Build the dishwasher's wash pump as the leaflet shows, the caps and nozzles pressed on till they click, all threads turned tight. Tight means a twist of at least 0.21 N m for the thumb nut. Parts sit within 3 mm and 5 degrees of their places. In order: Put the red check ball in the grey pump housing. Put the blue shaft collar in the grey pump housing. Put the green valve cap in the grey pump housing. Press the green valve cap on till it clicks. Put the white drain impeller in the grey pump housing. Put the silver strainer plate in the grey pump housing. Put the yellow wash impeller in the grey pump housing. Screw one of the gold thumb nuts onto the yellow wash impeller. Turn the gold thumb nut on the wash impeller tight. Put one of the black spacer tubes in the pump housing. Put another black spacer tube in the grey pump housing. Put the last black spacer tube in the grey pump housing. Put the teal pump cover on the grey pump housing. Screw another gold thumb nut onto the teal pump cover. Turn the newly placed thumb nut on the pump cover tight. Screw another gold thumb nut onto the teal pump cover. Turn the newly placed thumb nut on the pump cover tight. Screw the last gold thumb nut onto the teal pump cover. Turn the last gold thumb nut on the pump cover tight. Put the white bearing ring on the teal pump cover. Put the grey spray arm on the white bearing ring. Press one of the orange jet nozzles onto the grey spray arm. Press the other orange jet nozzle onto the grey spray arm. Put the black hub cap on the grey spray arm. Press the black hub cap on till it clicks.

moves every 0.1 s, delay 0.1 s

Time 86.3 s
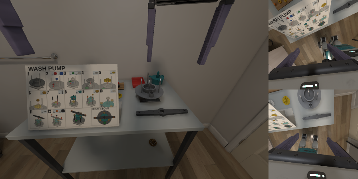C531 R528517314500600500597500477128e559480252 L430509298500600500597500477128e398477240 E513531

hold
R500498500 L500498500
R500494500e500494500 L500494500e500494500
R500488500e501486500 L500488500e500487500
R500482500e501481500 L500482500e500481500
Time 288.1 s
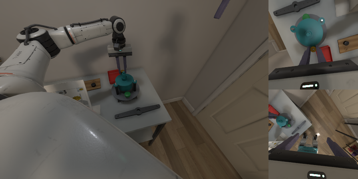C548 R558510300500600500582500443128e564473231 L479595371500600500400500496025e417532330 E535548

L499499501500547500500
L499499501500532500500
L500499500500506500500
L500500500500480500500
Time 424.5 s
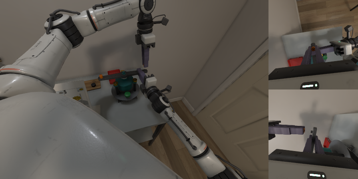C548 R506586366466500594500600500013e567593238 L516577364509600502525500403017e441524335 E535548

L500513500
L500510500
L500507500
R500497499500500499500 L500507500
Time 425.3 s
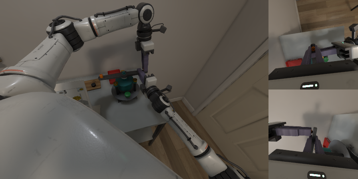C548 R506586366467502594501600498013e568592239 L516583364510599502525500403017e440528336 E535548

L499512500
R499487499
hold
hold
R499491499503499499500 L499509500
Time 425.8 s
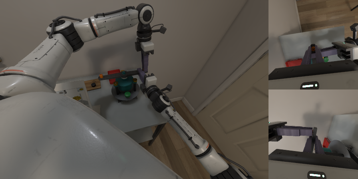C548 R506586366467502594502600498013e569591239 L516583364510599502525500403017e440528336 E535548

R499494499503499500500 L499507500
R499497499502500501500 L499503500
R499500499501500501500 L499499500
R500502499501500501500 L500498500
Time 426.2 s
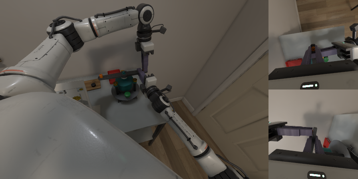C548 R506585366467501594501600500013e567593238 L515583364509600502525500403017e440528336 E535548

R500504500500500501500 L500497500
R500505500500500501500
hold
R501505499499500501500
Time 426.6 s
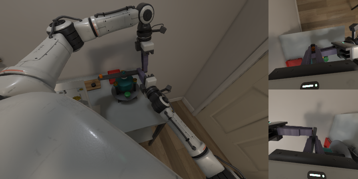C548 R505585366466499594500600501013e566594238 L515583364509600503525500403017e440528336 E535548

L501497500500500500500
hold
L500500500
hold
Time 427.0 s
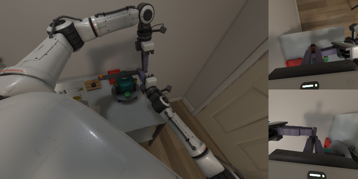C548 R506585366466499594500600501013e566594238 L515583364509600502525500403017e440528336 E535548

hold
hold
L500500500
hold
hold
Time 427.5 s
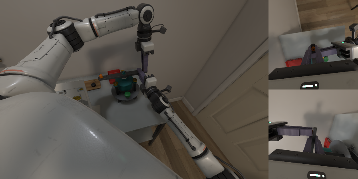C548 R506586366466499594500600501013e566594238 L515584364509600502525500403017e440528336 E535548

hold
L500498500500500500511
R500502500 L500497500
R501500500499500500500 L500496500
L501496500
hold
